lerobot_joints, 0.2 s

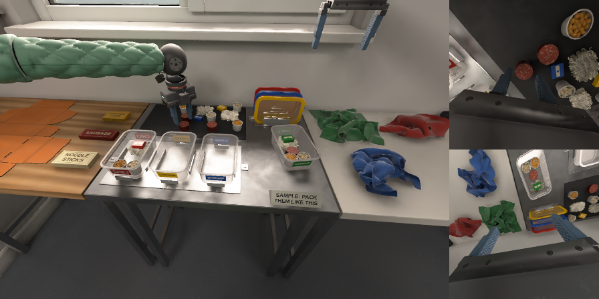R joints 125 49 -102 105 -65 98 -125, 710 -244 1138, 0 0 -100, 0 100 0, 110. L joints 106 48 -107 110 98 -82 -75, 736 213 871, 0 0 -100, 71 -71 0, 48. Torso joints 503. Head 5 42. Camera 145 6 1268, 73 6 -68, 8 -100 0
{"right_j1.pos": 124.5, "right_j2.pos": 49.0, "right_j3.pos": -101.8, "right_j4.pos": 104.5, "right_j5.pos": -65.1, "right_j6.pos": 98.4, "right_j7.pos": -125.0, "right_grip.pos": 100, "left_j1.pos": 106.1, "left_j2.pos": 48.3, "left_j3.pos": -106.7, "left_j4.pos": 110.2, "left_j5.pos": 97.8, "left_j6.pos": -81.7, "left_j7.pos": -75.2, "left_grip.pos": 44, "t1.pos": 502.9, "pan.pos": 4.7, "tilt.pos": 42.1}

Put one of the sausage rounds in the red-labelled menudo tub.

{"right_j1.pos": 124.5, "right_j2.pos": 49.0, "right_j3.pos": -101.8, "right_j4.pos": 104.5, "right_j5.pos": -65.1, "right_j6.pos": 98.4, "right_j7.pos": -125.0, "right_grip.pos": 100, "left_j1.pos": 104.6, "left_j2.pos": 48.6, "left_j3.pos": -107.1, "left_j4.pos": 110.4, "left_j5.pos": 96.3, "left_j6.pos": -80.6, "left_j7.pos": -75.1, "left_grip.pos": 44, "t1.pos": 502.8, "pan.pos": 4.7, "tilt.pos": 42.1}
